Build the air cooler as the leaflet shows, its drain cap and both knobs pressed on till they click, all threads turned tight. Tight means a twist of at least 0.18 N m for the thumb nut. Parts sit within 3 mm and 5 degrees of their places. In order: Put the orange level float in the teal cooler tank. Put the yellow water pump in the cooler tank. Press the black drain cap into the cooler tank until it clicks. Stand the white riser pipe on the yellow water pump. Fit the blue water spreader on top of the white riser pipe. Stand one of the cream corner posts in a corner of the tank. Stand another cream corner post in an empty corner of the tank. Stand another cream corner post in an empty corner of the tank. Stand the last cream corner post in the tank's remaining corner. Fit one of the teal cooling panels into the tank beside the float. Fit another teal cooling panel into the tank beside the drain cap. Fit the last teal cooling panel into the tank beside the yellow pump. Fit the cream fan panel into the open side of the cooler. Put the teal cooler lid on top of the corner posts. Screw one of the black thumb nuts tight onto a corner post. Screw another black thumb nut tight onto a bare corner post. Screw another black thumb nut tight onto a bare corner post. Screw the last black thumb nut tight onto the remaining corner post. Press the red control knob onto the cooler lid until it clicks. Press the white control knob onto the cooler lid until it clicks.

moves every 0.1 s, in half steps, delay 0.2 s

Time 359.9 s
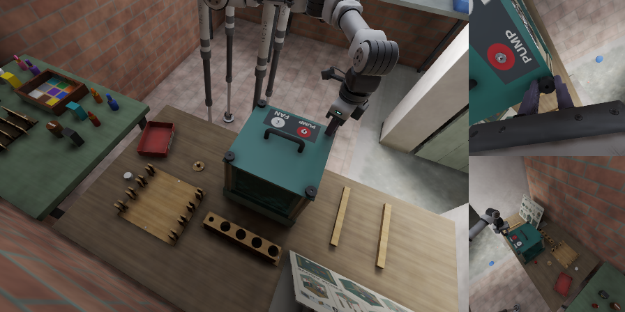C558 R573629354501600500582499557026e569581444

R500498500499530501500
hold
hold
hold
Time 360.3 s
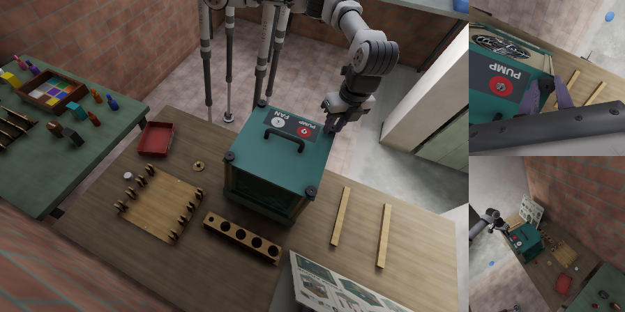C558 R573629353501600499599499516035e569582444

hold
hold
R500500500501454499500
R500502500501408499500
R499502499500386500500
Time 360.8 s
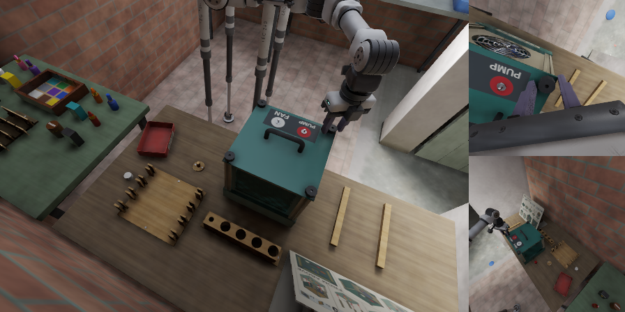C558 R573629354501600499596499528038e569581444

R500500500500384500500e500504500
R500498500500384500500
R499500501500384500500
R499500501500386500500
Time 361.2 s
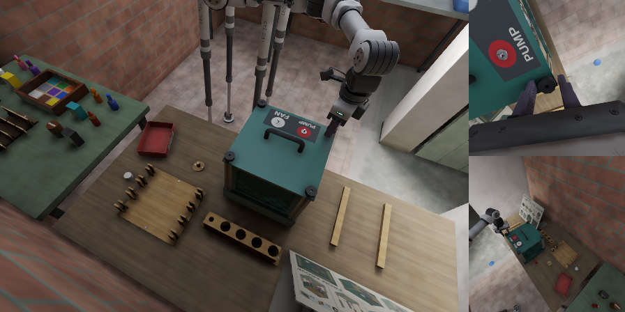C558 R573629353501600500545500589038e569581444

R500500500500386500500
R501500499500384500500
R500500500500384500500
R500500500500384500500
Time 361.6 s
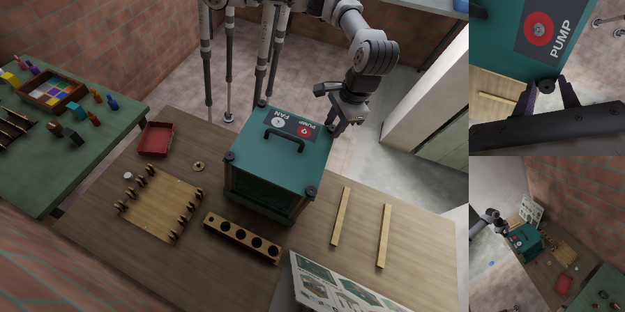C558 R573629354500600500464500593038e569580444

R500500500500384500500
R500500500501384499500
R500500500501386499500
R500500500499386499500
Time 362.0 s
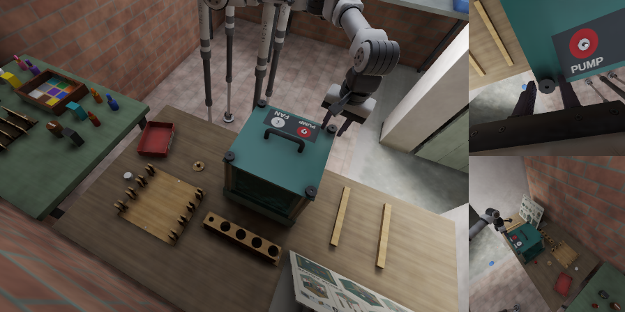C558 R573629354500600500407500536038e569579444

R500500500499384499500
R500500500500384500500e500500500
R500500500500384500500
R500500500500384500500
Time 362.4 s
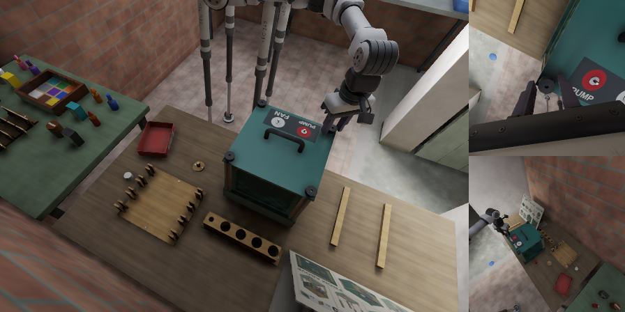C558 R573629353501600500415500447038e569578444

R500500500500384500500
R500500500500384500500
R500500500500392500484
R500500500500430500500
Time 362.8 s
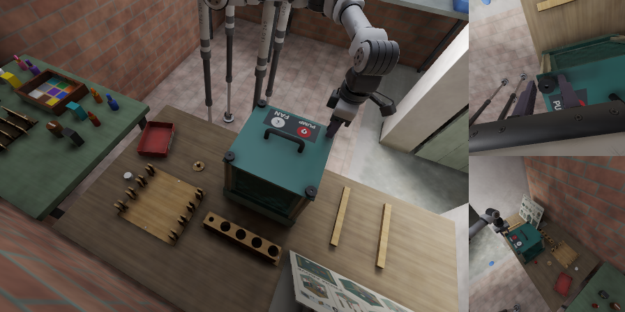C558 R573629353500600499473499404038e569576444

hold
hold
hold
R500500500500500500500
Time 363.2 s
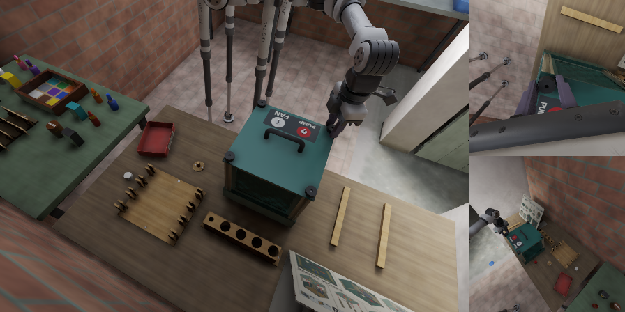C558 R573629354500600499503499400027e568575444

hold
R500500500500500500492
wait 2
R500500500500546500500
R500500500500592500500
R500500500500614500500
R500500500500616500500
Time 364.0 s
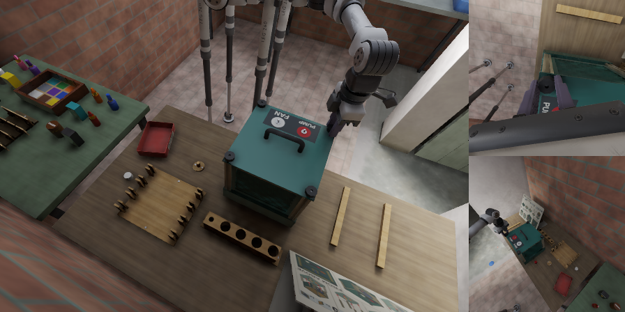C558 R573629354500600499472500404026e569576444

R500500500500616500500
R500500500500616500500
R500498500500616500500
R500498500500616500500
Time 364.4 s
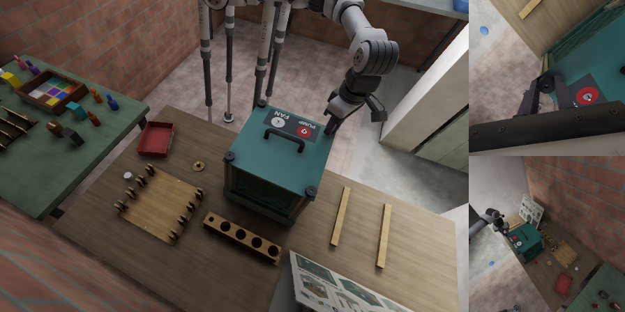C558 R573629354501600500410500456026e569578444

R499498499500614500500
R499498499500614500500
R499498499500616500500
R499498499501616501500
